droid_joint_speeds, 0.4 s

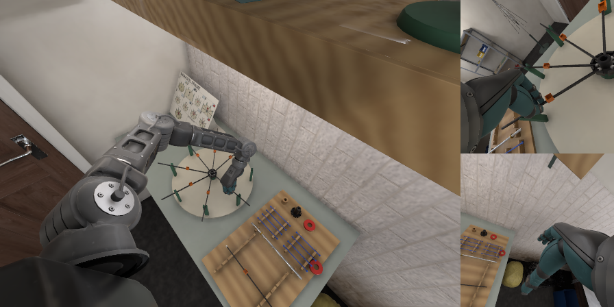R joints 111 36 -80 135 -99 99 -83, 361 -49 1301, 0 0 -100, 100 0 0, 96, tips 15 -12 123, 21 106 124, 4 106 125, -13 107 122. L joints 36 67 -65 80 -77 90 17, 355 439 874, 8 -24 -97, 95 30 0, 0, tips 15 -37 124, 23 -52 126, 7 -52 125, -10 -43 56. Torso joints 482. Base. Camera 190 70 1641, 25 58 -78, 92 -40 0

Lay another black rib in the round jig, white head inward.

[0.00, 0.00, 0.00, 0.00, 0.00, 0.00, 0.00, 0.00, 0.000, 0.000, 0.000, 0.000, 0.000, 0.000, 0.000, 0.000, 0.000, 0.000, 0.000, 0.000, 0.00, 0.00, 0.00, 0.00, 0.00, 0.00, 0.00, 0.93, -0.001, 0.035, 0.008, 0.003, -0.024, 0.004, 0.004, -0.022, 0.005, 0.000, 0.000, 0.000, 0.000, 0.000, 0.000, 0.000]
